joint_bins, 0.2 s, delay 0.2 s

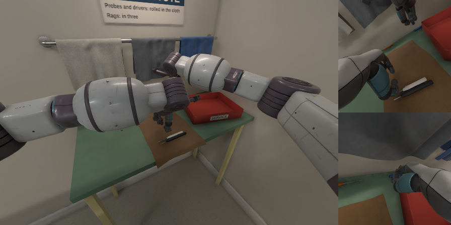R joints 124 38 -81 77 56 -86 72, 956 -265 75, -7 5 -100, 83 -55 -9, 0, tips 44 95 117, 40 136 150, 7 50 80. L joints 124 15 -88 107 51 -102 102, 717 -134 54, 2 0 -100, -97 -25 -2, 10, tips 24 -37 133, 26 -79 136, 9 -54 93. Torso joints 268. Base. Head -17 33. Camera 267 -26 437, 80 -25 -54, -29 -96 0

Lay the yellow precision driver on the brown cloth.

128 128 128 128 128 128 128 0 128 128 128 128 128 128 128 128 128 130 142 128 129 127 138 115 21 128 128 128 128 128 128 128 128 128 127 128 128 128 128 128
